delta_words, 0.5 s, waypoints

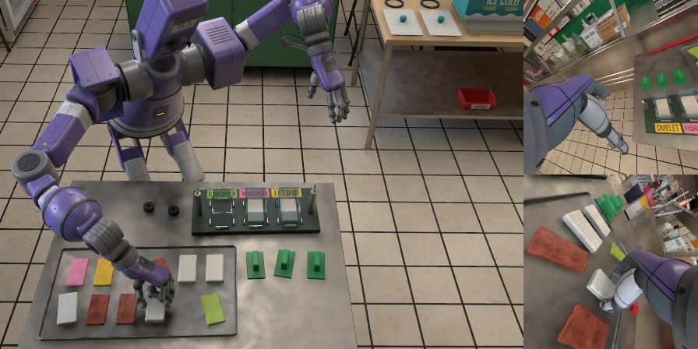R -228 1171 738, 1 93 -37, 100 1 5, 26, tips 15 18 124, 16 74 125, 6 43 68, -10 41 60. L 185 887 1165, 0 100 0, -50 0 87, 96, tips 15 12 123, 21 -106 124, 4 -106 125, -13 -107 122. Base. Camera 2019, 2 70 71, 100 -3 0

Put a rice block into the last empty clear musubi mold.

R right 19 up 65 away 39 tipaway 0 close 15t500505499i500495499m500500500r500500500 L right 0 B500500500
